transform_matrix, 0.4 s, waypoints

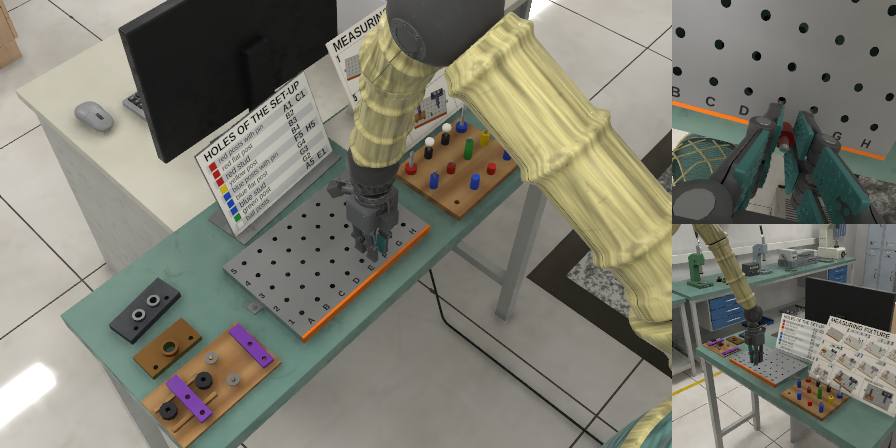R 668 -385 83, 0 -1 -100, -17 -99 1, 13. Camera 223 309 1212, 37 -49 -79, -82 -57 -3
matrix: 0.986 -0.169 0.005 0.668 -0.169 -0.986 -0.008 -0.385 0.006 0.007 -1.000 0.083; gripper: 0.013

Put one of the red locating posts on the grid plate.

matrix: 0.986 -0.169 0.006 0.698 -0.169 -0.986 -0.005 -0.272 0.007 0.004 -1.000 0.080; gripper: 0.000
